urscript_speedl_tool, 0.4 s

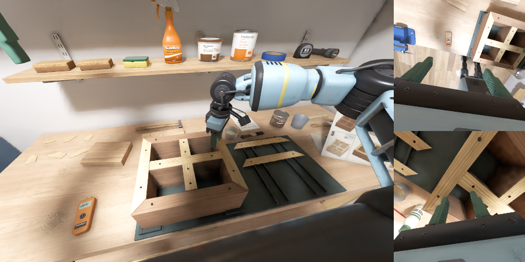R 75 354 366, -1 100 0, -47 0 -88, 47. L -337 40 220, 0 100 0, 98 0 20, 110. Base. Head -12 40. Camera 563, 0 64 77, 100 0 0

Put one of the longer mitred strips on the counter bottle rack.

speedl(in_tool([0.178, -0.132, 0.066, 0.00, 0.00, -0.72]), a=5) # right
rq_move(147) # right
speedl(in_tool([0.000, 0.000, 0.000, 0.00, 0.00, 0.00]), a=5) # left
rq_move(0) # left
set_base([0.000, 0.000, 0.000])
set_head([0.00, 0.00])
